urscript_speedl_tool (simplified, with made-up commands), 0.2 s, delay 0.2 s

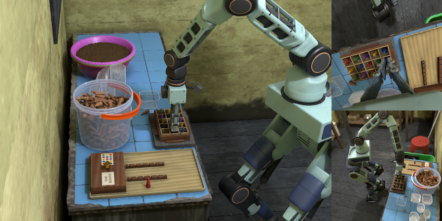R 61 1036 1501, 1 100 0, 14 0 -99, 6. Base. Camera 1109, 2 54 84, 100 -3 0

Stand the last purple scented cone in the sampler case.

speedl(in_tool([0.000, 0.000, 0.002, 0.00, 0.00, 0.00]), a=5)
rq_move(220)
set_base([0.000, 0.000, 0.00])
